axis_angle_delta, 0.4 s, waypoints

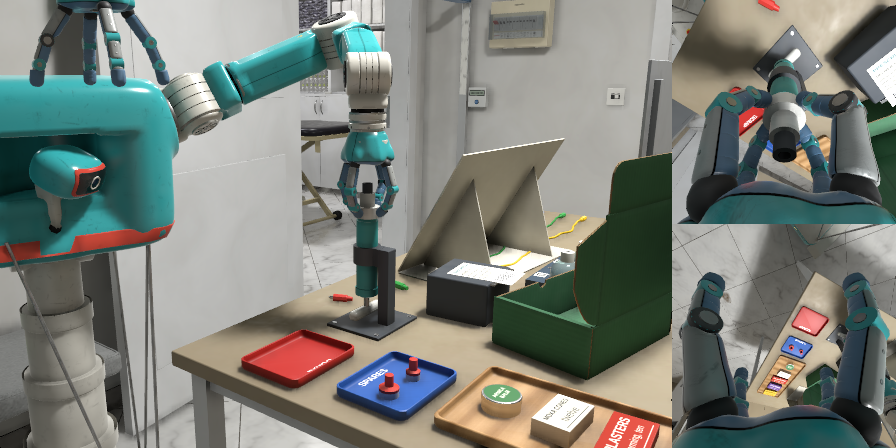R 419 27 410, 0 0 -100, 0 100 0, 126, tips 0 -73 123, 72 0 123, 0 72 123, -72 0 123. L 408 428 198, 1 0 -100, -36 93 0, 35, tips 0 25 122, 24 0 123, 0 -24 123, -24 0 123. Camera 1216 -155 410, -82 53 -23, 54 84 0

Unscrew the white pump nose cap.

right position: 0.0 0.0 0.0; rotation: -0.05 -0.99 0.12 0.1
left position: 0.0 0.0 0.0; rotation: 0.01 0.01 1.00 22.4; gripper: 2.0; thumb: 0.0 -0.7 -0.3; index: -1.2 0.0 -0.4; middle: 0.0 1.3 -0.5; ring: 1.3 0.0 -0.5
